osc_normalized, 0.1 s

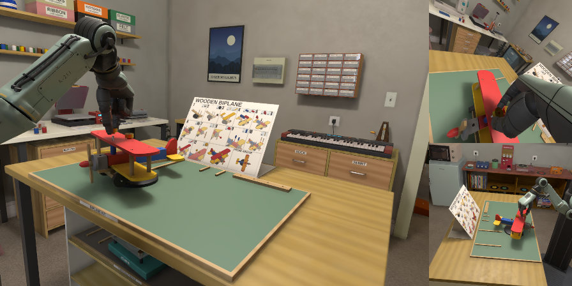R 331 -306 189, 0 0 -100, 89 -45 0, 10, tips 20 35 148, 21 76 150, 8 54 76, -14 51 67. Base. Camera -495 -254 332, 89 -40 -22, -40 -91 5

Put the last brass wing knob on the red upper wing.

[0.006, -0.002, -0.006, 0.000, 0.000, 0.000, 1.00, 0.000, 0.000, 0.000, 0.000, 0.000, 0.000, 0.000, 0.000, 0.000, 0.000, 0.000, 0.000, 0.000, 0.000, 0.000]
